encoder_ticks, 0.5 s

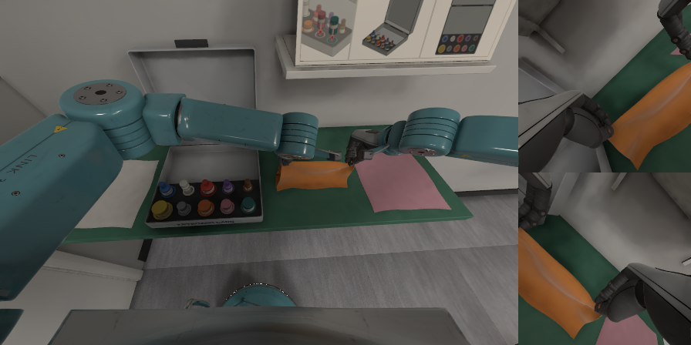R joints 114 66 -117 124 -130 57 -109, 508 -275 94, 0 0 -100, 100 4 0, 0, tips 14 40 124, 20 50 126, 4 52 123. L joints 99 0 -98 95 50 -88 100, 501 -76 95, 0 0 -100, -100 -4 0, 0, tips 17 -45 122, 21 -59 124, 5 -50 125. Torso joints 229. Base. Camera 175 0 493, 59 0 -81, 0 -100 0
3345,2795,720,3458,567,2701,804,0,14,40,124,20,50,126,4,52,123,3170,2049,936,3125,2615,1044,3188,0,17,-45,122,21,-59,124,5,-50,125,229,0,0,2048

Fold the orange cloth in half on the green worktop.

3303,2756,718,3394,538,2661,816,0,17,58,116,19,33,118,4,50,122,3155,2044,905,3067,2598,1101,3170,0,17,-57,116,21,-49,120,5,-44,122,226,0,0,2048
